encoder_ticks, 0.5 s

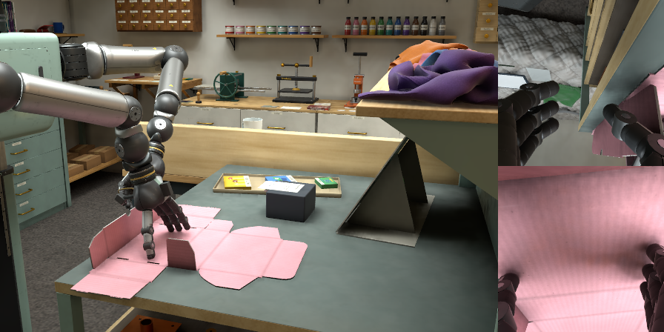R joints 91 19 -106 94 -65 -15 66, 581 -35 870, 28 8 -96, -14 99 4, 126, tips 0 -78 144, 23 75 145, 0 74 147, -23 74 147. L joints 94 61 -122 128 -29 -1 -24, 405 104 885, 9 -63 -77, 99 14 0, 47, tips 0 33 145, 23 -32 146, 0 -32 146, -23 -31 146. Torso joints 735. Base. Camera 1223 -973 1352, -40 88 -26, 91 41 0
3086,2260,838,3115,1309,1883,2801,126,0,-78,144,23,75,145,0,74,147,-23,74,147,3115,2746,659,3506,1722,2040,1770,47,0,33,145,23,-32,146,0,-32,146,-23,-31,146,735,0,0,2048

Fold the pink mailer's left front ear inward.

3078,2260,832,3111,1318,1876,2797,119,0,-73,146,23,71,148,0,74,147,-23,74,147,3132,2660,683,3374,1719,2125,1797,46,0,32,145,23,-31,146,0,-31,146,-23,-31,146,735,0,0,2048
